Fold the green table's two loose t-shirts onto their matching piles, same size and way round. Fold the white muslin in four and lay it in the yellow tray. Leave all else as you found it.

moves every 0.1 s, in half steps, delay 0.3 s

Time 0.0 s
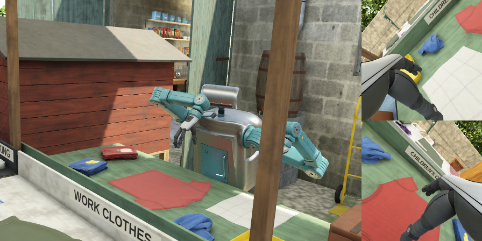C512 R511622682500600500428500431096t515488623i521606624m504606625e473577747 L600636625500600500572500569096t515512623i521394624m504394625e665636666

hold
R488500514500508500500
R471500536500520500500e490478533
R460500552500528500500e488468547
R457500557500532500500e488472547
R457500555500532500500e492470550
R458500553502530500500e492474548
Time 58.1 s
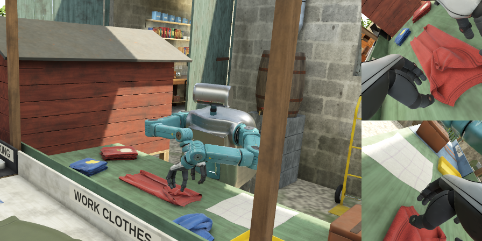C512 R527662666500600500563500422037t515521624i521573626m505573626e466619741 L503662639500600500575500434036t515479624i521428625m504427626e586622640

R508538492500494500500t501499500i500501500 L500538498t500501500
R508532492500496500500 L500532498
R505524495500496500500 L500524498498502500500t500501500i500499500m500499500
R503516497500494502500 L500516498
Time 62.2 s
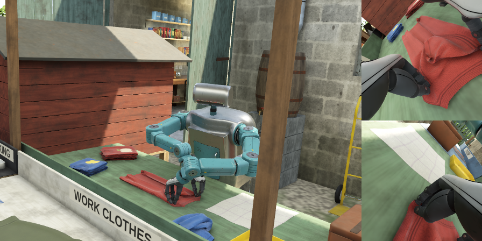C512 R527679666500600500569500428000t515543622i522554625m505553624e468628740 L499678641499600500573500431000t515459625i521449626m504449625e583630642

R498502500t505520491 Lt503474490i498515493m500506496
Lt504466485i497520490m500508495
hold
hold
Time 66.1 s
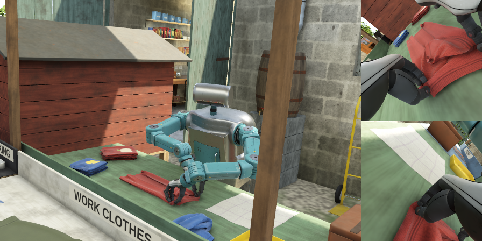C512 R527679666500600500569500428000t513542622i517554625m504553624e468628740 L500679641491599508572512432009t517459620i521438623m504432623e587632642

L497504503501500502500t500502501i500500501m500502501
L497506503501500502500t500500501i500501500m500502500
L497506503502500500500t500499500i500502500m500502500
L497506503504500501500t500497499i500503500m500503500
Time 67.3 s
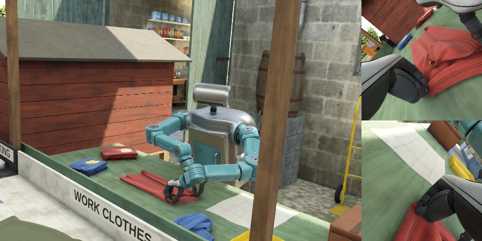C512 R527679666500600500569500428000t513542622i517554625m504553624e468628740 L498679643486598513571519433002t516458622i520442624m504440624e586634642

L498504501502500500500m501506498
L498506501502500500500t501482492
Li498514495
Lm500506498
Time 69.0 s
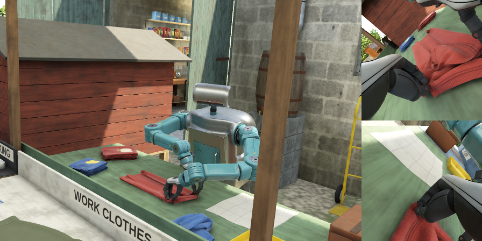C512 R526675667501600499569499428000t513542622i517554625m504553624e466626741 L496675645485598514571521433000t517457623i522443625m505444624e586634642

R484464515497500497500 L485466513497500495500
R484466515497500497500 L484468515i498517493m500507497
R482466516497500495500 L484470515497500497500
R479466519497500495500 L484470517e484474498
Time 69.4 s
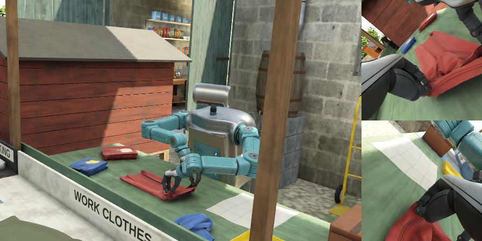C512 R523666670504600496569495428000t513542622i517554625m504553624e461622745 L494668647487598513572518433000t517457623i522443625m504444624e584630641

R476466523497498497500 L481470518499500498500t502477489e482474500
R476468523497498497500 L479470519497500497500e477482502
R473470524497500497500 L476472521497500497500e472484503
R473472526499500498500 L476472523499500498500
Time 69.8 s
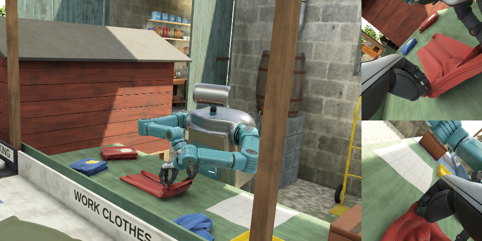C512 R519659674507600493569491428000t513542622i517554625m504553624e456620749 L491661651489599510572515432000t517458623i523444625m504445624e580626641

R473474526497500495500 L474476522499500498500
R471476526 L474478522497500497500
R469480527497500497500 L473480524497500497500
R468480529497500497500 L473482524497500497500
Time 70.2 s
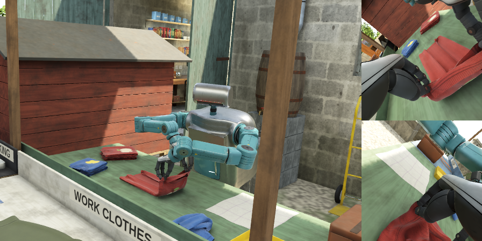C512 R513652679509599491569487429000t513542622i517554625m504553624e450618756 L486655655491599509572512432000t517458623i523444625m504445624e575622642

R468482531497498495500 L473484524
R468484531 L471484526497500497500
R468486531499500498500e480496540 L470484528
R468486531497500497500e479498544 L470486528499500498500
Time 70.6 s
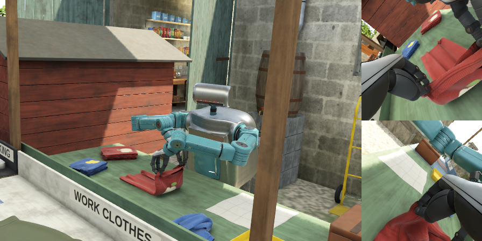C512 R506647685511599488569483429000t513542622i517554625m504553624e445618764 L480651660494600506573509432000t517458623i523444625m504445624e569619644

R466490531497500495500e481506545 L470490528497500497500
R466496531497500495500 L470496528497500497500
R466498531497500497500 L470498528497500497500
R468500531497498497500 L470500528
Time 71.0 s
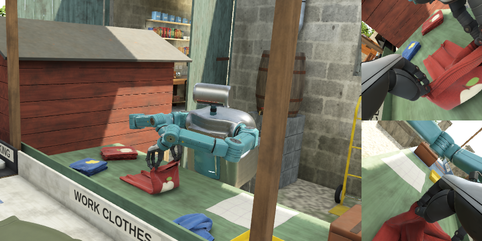C512 R499644692514598486569480430000t513542622i517554625m504553624e440618773 L474648666496600504573506432000t517458623i523444625m504445624e562616646

R466504531 L470502528499500498500
R466506531499500498500 L470504528497500497500e466488520
R465508533497500495500 L471504526497500497500e468486521
R467508533497500495500 L471504526497500497500
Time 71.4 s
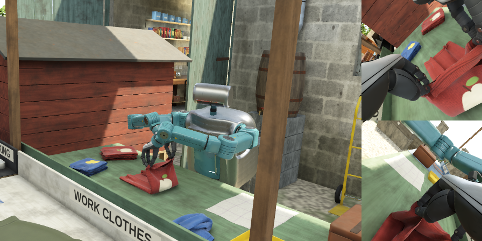C512 R492644699516597483569476431000t513542622i517554625m504552624e437621783 L467647672498600502573503432000t517458623i523444625m504446624e554614650

R468510529497500497500 L471506526
R469508527497500497500 L473506524496500499500
R470512528497498497500 L475508525497500497500
R470514528497498497500e500508541 L473512524
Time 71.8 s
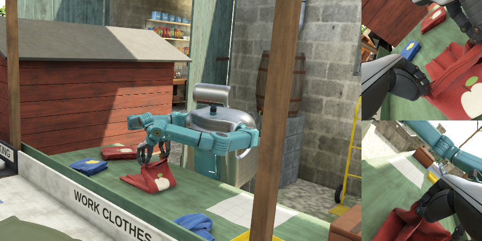C512 R485646706519596481568473432000t513542622i517554625m504552624e435625793 L461648678501600500573500431000t517458623i523444625m504446624e547612655

R470518528499500496500 L474516522499500498500
R473524526499500496500 L476518523497500497500
R473526524497500497500 L476522523497500497500
R474528522497500497500 L478524521497500497500
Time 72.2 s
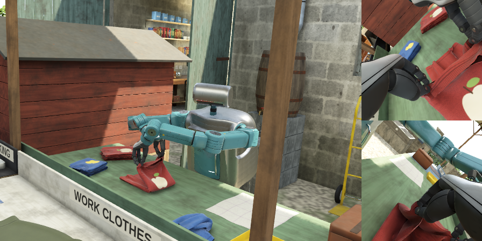C512 R478648712521595478568470433000t513542622i517554625m504552624e435627802 L456651683502600498573497431000t517458623i523444625m504446624e541612660

R476528521497500497500 L481524518497500497500
R479530519497500497500 L482524516
R481530518497500497500 L482524514497500497500
R482530516497500497500 L484526515
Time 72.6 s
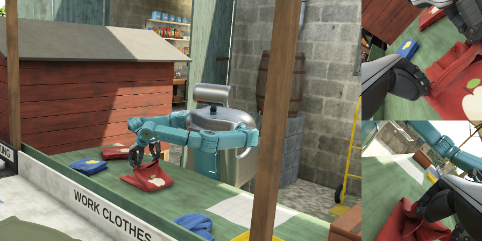C512 R473654717524594476567466434000t513542622i517554625m504552624e436631810 L451655688505600496573494432000t517458623i523444625m504446624e535613667

R484532517497500497500 L486528515497500497500
R484534515497498495500 L487528511497500497500
R486536513497498495500 L487530511497500497500
R487536511497500497500 L489532512
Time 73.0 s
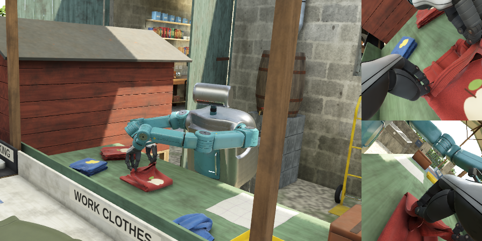C512 R469660721526593474566463435000t513542622i517554625m504552624e437634816 L447661691507600494572491432000t517458623i523444625m504446624e531615672

R487538511497500497500 L491532510497500497500
R492536508e505508512 L492530506
R497524505498500500500e502502507 L495520505
R498508501 L500508500
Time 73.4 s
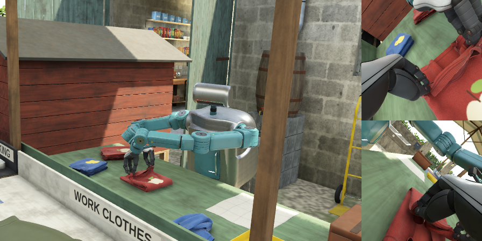C512 R466668723529591471565459436000t513542622i517554625m504552624e439638820 L445668694509599492572488432000t516458623i523444625m504446624e527618678

hold
hold
hold
R503502503 L495504503499500498500
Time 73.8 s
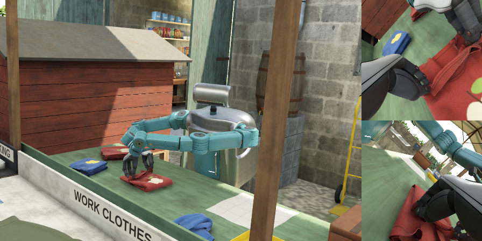C512 R465672724530591470565458437000t513542622i517554625m504552624e440639822 L444671694510599491572487432000t516458623i523444625m504446624e526620680

R506506508 L492506506
R506506510 L489508510499500498500
R504506507 L490508508497500497500
R503504505 L492506508
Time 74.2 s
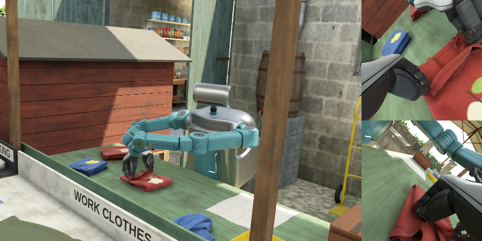C512 R466672725530591470565458437000t513542622i517554625m504552624e440639822 L444672695511599490572486432000t516458623i523444625m504446624e525620682

R501502504i503483493 L492502506t502477489m501506497
R499500504502500500500t504515494i503487495m500496498 L495500505t501483493i497512495m501504498
R499498504503500503500t503503499i503496498m500502500 L495500505t500497498i498504498m500499500
R499498504505500503500t502493501i502506500m500507501 L495500503t499507501i499497500m500495501
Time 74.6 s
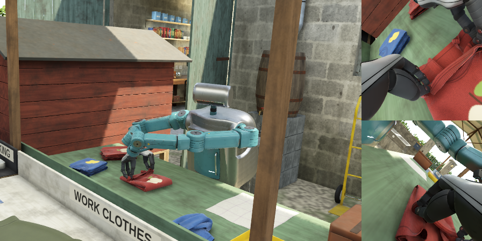C512 R466674726530591470565458437000t513542622i517554625m504552624e440639824 L442673696512599489572484432000t516458623i523444625m504446624e522620689

R497498503505500503500t501494502i501505500m500506501 L497498503501500502500t499508501m500496501
R497498503503500505500t501488502i501510500m500509501 L497498503t499512501i500493501m500492501
R495496503503500505500t500494501i501506501m500504501 L498500501501500502500t499508501i500496501m500496501
R494496507503500505500t500493500i500507500m500507500 L495498505t500507500i500494500m500494500
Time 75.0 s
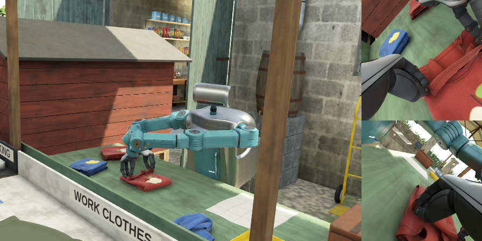C512 R466673727528592473566461435002t515539623i521556625m504556624e440638824 L441673697512599489572484432003t516461623i521443625m504443625e520620694

R494498507505500505500t500498500i500502500m500502500 L495498505501500502500t500502500i500498500m500498500
R492498508507500506500t500496500i500503500m500504500 L494498509503500503500t500503500i500496500m500497500
R487498511510500509500 L492500508505500503500m500498500
R484498515512500511500m500503500 L491500510503500503500m500497500
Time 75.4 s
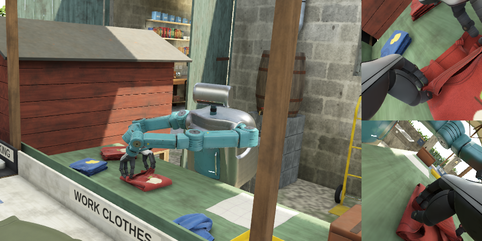C512 R465673728525594475567465434019t515530624i521564625m504564625e440637824 L440673698510599490572486432020t515471624i521437625m504436625e520620693

R484498515510500511500 L494498509501500502500i500499500
R489498510t500499500 Lm500499500
R497500503503500503500
hold
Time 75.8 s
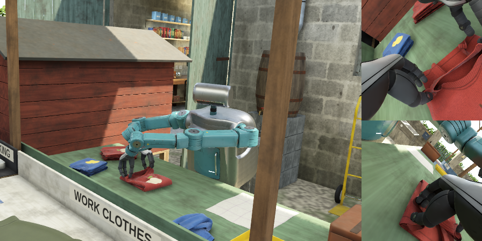C512 R462672731518597482569475432024t515527624i522566625m504567625e439635824 L438672700508599493573489432025t515473624i521434625m504433625e519620696

hold
R500500500
hold
hold
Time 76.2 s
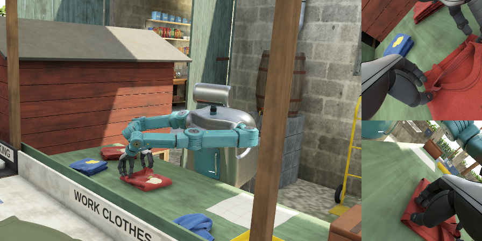C512 R461672732516597484569478432025t515527624i522566625m504567625e439634824 L438672700508599493573490432025t515473624i521433625m504433625e519620697

R502500500
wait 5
R494502501501500502500 L497502505506500508500
R489504501505498505500i500501500 L497504512511500513500t500501500i500499500
R487504501508498508500 L499506512515500516500
R486504505508500508500 L498502516517500516500
